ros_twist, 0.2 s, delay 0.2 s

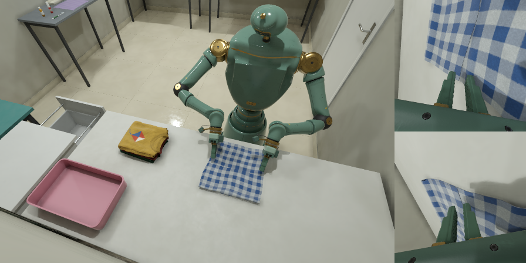R 592 -128 33, 75 14 -65, -66 0 -76, 12. L 591 127 32, 75 -12 -65, -66 1 -76, 18. Base. Camera 1157 0 964, -59 -22 -78, -31 95 -3

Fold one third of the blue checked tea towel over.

right_twist: {linear: {x: -0.091, y: 0.021, z: 0.008}, angular: {x: -0.05, y: 0.38, z: -0.03}}
right_gripper: {position: 0.009}
left_twist: {linear: {x: -0.090, y: -0.017, z: 0.009}, angular: {x: 0.04, y: 0.38, z: 0.05}}
left_gripper: {position: 0.010}
cmd_vel: {linear: {x: 0.000, y: 0.000}, angular: {z: 0.00}}
